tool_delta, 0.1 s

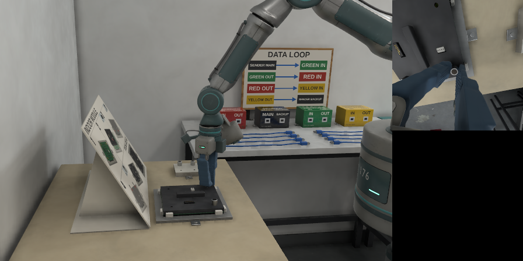R 45 457 1087, 0 100 -1, 39 1 92, 15. Base. Camera 498, 0 27 96, 100 -2 0

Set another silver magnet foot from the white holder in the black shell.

R499500501500500512496 B500500500
